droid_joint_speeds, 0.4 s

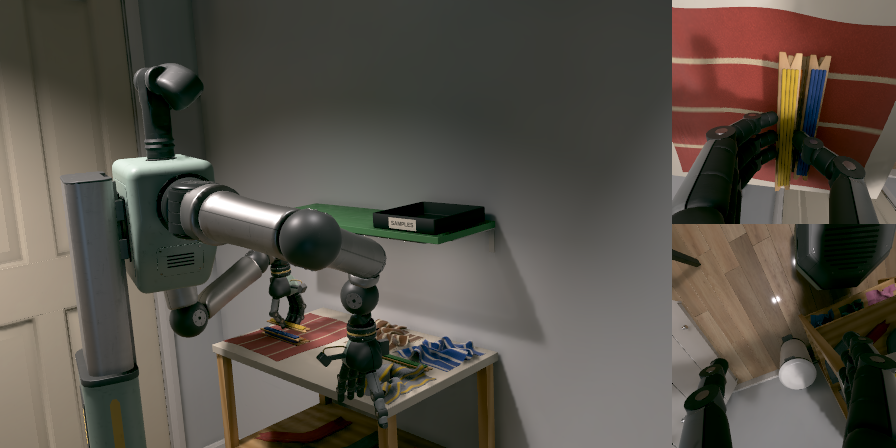R joints 85 78 -109 126 -71 -15 47, 348 -368 78, 0 0 -100, 0 100 0, 126, tips 0 -75 145, 23 74 147, 0 74 147, -23 74 147. L joints 2 -11 26 118 -24 -113 15, 431 324 51, 7 2 -100, -94 -32 -7, 16, tips 0 19 145, 23 -16 147, 0 -15 146, -23 -14 147. Torso joints 766. Base. Camera -218 -1583 701, 39 90 -18, 91 -41 -6

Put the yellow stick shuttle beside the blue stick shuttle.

[0.00, 0.00, 0.00, 0.00, 0.00, 0.00, 0.00, 0.00, 0.000, 0.000, 0.000, 0.000, 0.000, 0.000, 0.000, 0.000, 0.000, 0.000, 0.000, 0.000, -0.03, -0.01, -0.01, 0.03, 0.00, -0.01, 0.02, 0.99, 0.000, 0.000, 0.000, 0.000, 0.000, 0.000, 0.000, 0.000, 0.000, 0.000, 0.000, 0.000, 0.000, 0.000, 0.000, 0.000]
